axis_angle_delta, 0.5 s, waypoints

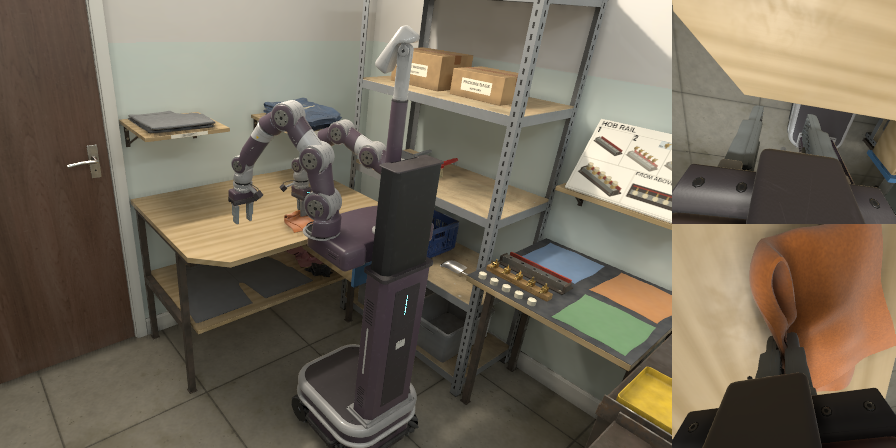R 499 -39 838, -10 0 -99, -99 -1 10, 9. L 367 330 952, 6 0 -100, 0 -100 0, 45. Base. Camera -1127 1117 1744, 69 -58 -43, -62 -78 6

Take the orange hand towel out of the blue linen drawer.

right position: 0.3 0.0 -0.2; rotation: 0.00 0.92 -0.40 0.5; gripper: 0.5
left position: 0.4 0.0 -0.2; rotation: -0.02 0.99 -0.11 0.3
base: 0.0 0.0 0.0
